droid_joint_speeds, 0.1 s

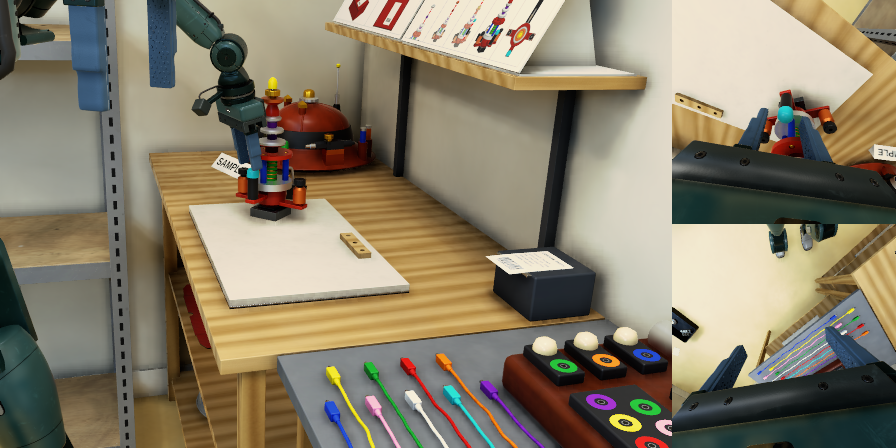R joints 116 46 -93 114 -67 97 -111, 381 -168 1176, 0 0 -100, 0 100 0, 110. L joints 44 111 -88 98 93 -37 34, 225 642 907, 15 15 -98, -70 72 0, 44. Torso joints 468. Base. Camera 659 -739 1273, -18 93 -32, 98 20 4

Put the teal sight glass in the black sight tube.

[0.00, 0.00, 0.00, 0.00, 0.00, 0.00, 0.00, 0.00, -0.05, 0.53, 0.25, 0.84, -0.28, -0.15, 0.50, 0.23, 0.000, 0.000, 0.000, 0.00]
